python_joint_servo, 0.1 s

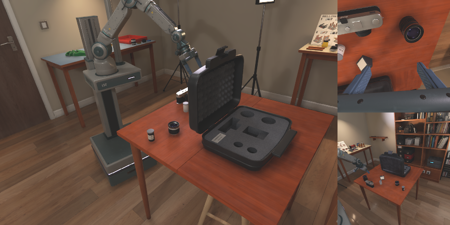R joints -51 37 -15 97 9 18 24, 559 404 934, 42 24 -87, -21 96 17, 90. Torso joints 506. Base. Camera 1519 -392 1342, -75 45 -49, 55 83 -7
arm.servo_j([-0.896, 0.642, -0.254, 1.698, 0.163, 0.320, 0.412])
arm.gripper.move(0.090)
torso.move(0.506)
base.move(0.000, 0.000, 0.000)

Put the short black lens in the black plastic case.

arm.servo_j([-0.915, 0.670, -0.225, 1.647, 0.103, 0.340, 0.334])
